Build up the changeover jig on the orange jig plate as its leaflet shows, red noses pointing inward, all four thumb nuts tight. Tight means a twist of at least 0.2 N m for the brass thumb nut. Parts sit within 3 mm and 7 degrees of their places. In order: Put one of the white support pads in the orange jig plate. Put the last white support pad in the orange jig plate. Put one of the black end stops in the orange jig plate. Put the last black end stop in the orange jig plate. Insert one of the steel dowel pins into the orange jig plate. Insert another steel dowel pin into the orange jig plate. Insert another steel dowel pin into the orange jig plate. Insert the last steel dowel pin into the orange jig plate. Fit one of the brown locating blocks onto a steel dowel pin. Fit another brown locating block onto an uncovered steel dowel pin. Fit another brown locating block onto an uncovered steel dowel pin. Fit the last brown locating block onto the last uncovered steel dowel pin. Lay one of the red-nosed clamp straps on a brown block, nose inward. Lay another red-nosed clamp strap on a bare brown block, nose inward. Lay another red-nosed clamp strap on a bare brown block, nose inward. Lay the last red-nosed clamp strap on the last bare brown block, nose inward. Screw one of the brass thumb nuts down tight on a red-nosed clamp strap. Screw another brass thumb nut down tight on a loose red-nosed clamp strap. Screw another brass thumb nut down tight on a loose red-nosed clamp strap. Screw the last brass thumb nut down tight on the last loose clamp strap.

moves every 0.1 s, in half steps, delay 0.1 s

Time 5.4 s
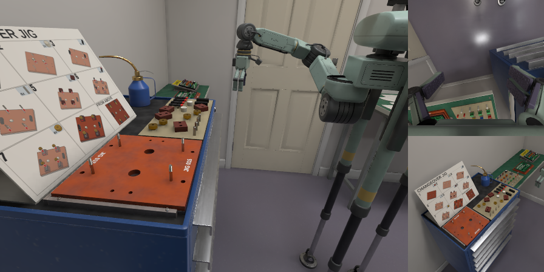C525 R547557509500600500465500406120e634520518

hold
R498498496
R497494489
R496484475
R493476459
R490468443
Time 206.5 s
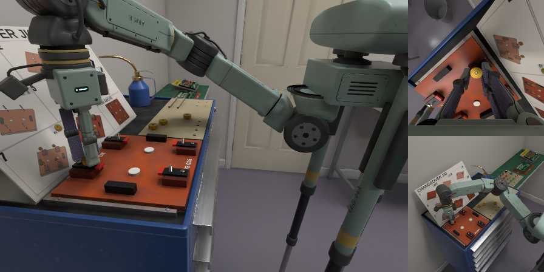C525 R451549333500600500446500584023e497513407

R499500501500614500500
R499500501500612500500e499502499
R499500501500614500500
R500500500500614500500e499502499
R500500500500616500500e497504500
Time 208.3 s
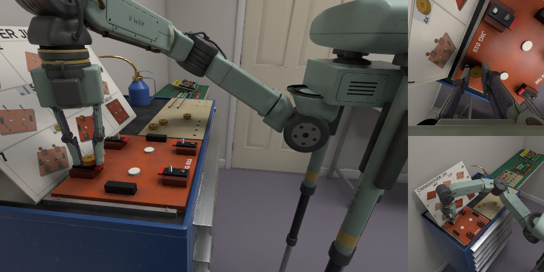C525 R450549333499600500596501528023e497512406

R501500501499550499500
R501500501501530499500
R503500500501512499500
hold
hold
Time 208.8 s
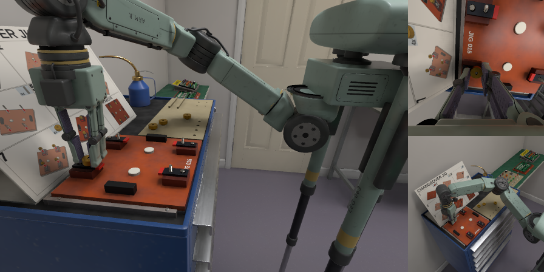C525 R450549333500600500600500502023e498510406

R503500500500502500510
hold
hold
hold
hold
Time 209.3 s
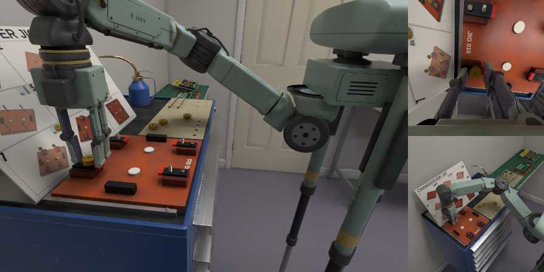C525 R451549333500600500600500501033e498510406

hold
R500496500
R500490500
R500480500
R499474501500498500500
R503476508500490500500
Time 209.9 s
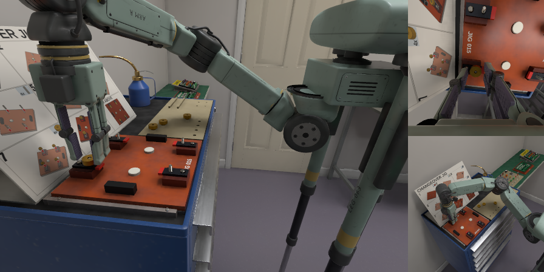C525 R451546333500600500600500501033e499509405

R510484522500476500500
R521492546500456500500e506510548
R531498565500438500500
R540500587499420499500
R550500603500404497500
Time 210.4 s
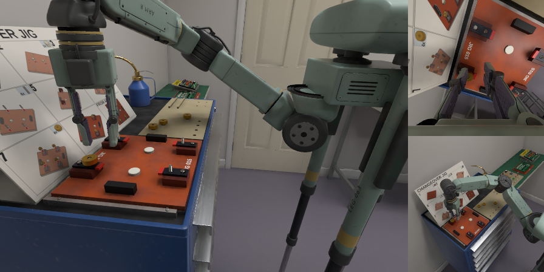C525 R455543342499600500595501531033e501510415

R553500612501396499500e528546600
R555500613501392499500e541540598
R553500612501394499500e556526593
R553500612501396499500e573510589
R555500613501394499500e587504586
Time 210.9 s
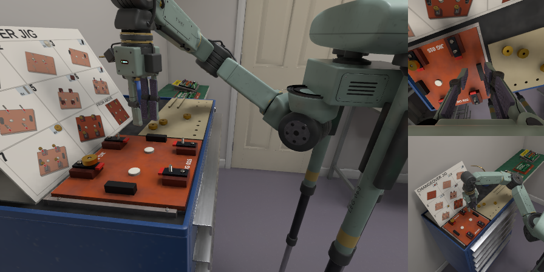C525 R470543374499600500521501598033e516519447

R553502612501396499500e599494578
R555512613503396497500e606500573
R551520608503398497500e607506563
R544522592500410497500e593512548
R537518576500424497500e584504535
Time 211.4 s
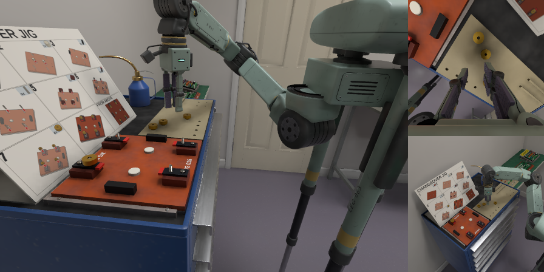C525 R483545400499600500440499580033e538520462

R524512548501446499500e559496518
R514508526501466499500e529500510
R505504512501482499500
R500502506
R500502500
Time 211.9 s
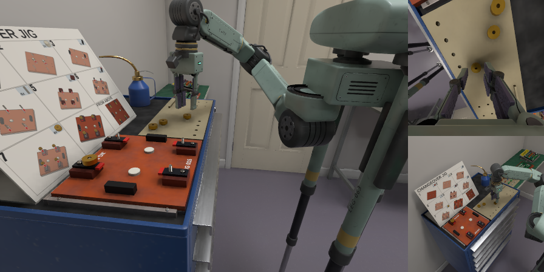C525 R489548412500600500411500545033e552522468

hold
hold
hold
R500512500
R500524500
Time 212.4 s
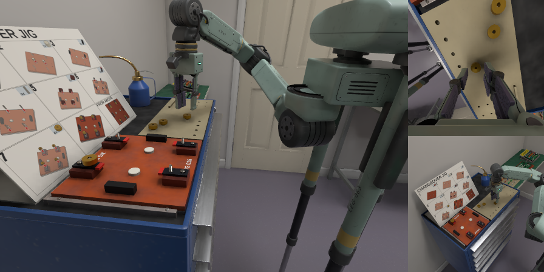C525 R489549412500600500411500546033e552522468

R500528500
R500522500
R500518500e509502502
R500514500e514490499
R500508500e515484498
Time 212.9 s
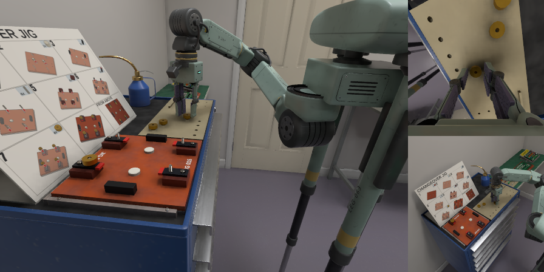C525 R489555412500600500411500546033e553523469

Re515482498
R501502501
hold
hold
R499500499500500500481
hold
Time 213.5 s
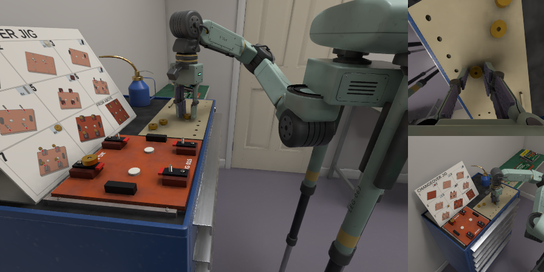C525 R489556412500600500411500546033e555521468

R500500500
hold
hold
hold
hold
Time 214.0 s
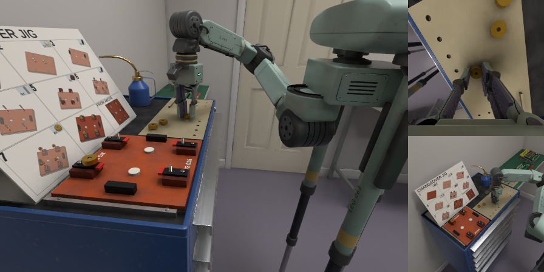C525 R489556412500600500411500546024e555521468

hold
hold
hold
R500492500
R499482499
R495468493500490500500
